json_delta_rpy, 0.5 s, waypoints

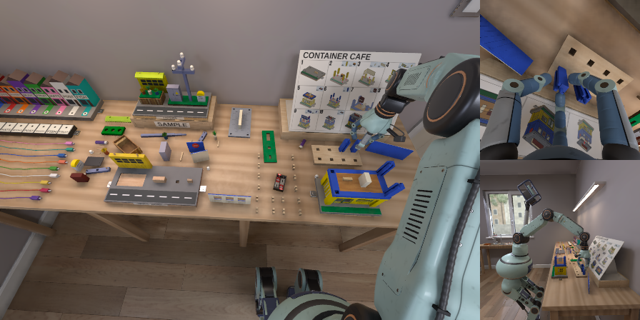R 539 -219 834, 0 1 -100, 1 100 1, 31, tips 0 -24 147, 20 12 146, -20 12 146. Base. Camera 45 213 1448, 54 2 -84, 4 -100 0

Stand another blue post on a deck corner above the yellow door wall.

{"arm": {"position": {"x": 0.0, "y": 0.0, "z": 0.1}, "grip": 0.10, "thumb": {"thumb_x": 0.0, "thumb_y": 9.4, "thumb_z": 0.0}, "index": {"index_x": -7.5, "index_y": -4.5, "index_z": 0.9}, "middle": {"middle_x": 6.5, "middle_y": -3.9, "middle_z": 0.8}}, "base": {"forward": 0.1, "left": -0.1, "turn_left": 0.0}}
